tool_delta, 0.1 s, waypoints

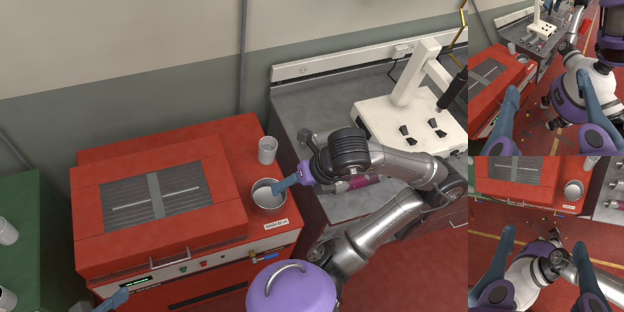R 160 724 405, -26 95 18, 95 22 22, 100. L -167 722 136, 70 47 54, 71 -40 -58, 100. Camera 1314, 1 83 56, 100 -2 0

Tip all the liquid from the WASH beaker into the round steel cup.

hold
